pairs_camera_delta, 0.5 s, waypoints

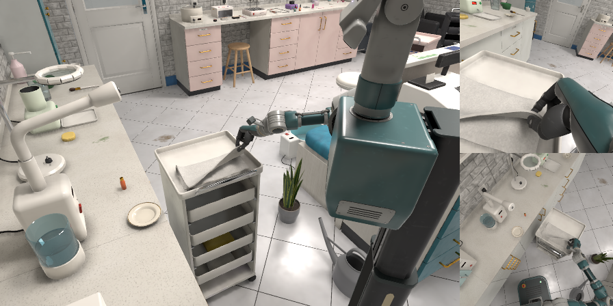R 36 -22 1291, -43 80 41, -43 -58 69, 0, tips 17 37 123, 17 51 124, 7 45 63, -10 43 56, -22 42 51. Camera 1610, -1 -82 -57

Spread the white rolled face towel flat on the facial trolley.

position x=-38 y=-76 z=+50 rotation rx=-3.0 ry=+12.2 rz=+9.6 thumb thumb_x=+0 thumb_y=+7 thumb_z=-2 index index_x=+1 index_y=-7 index_z=-3 middle middle_x=+0 middle_y=+0 middle_z=+0 ring ring_x=+0 ring_y=+0 ring_z=+0 little little_x=+1 little_y=+0 little_z=+0
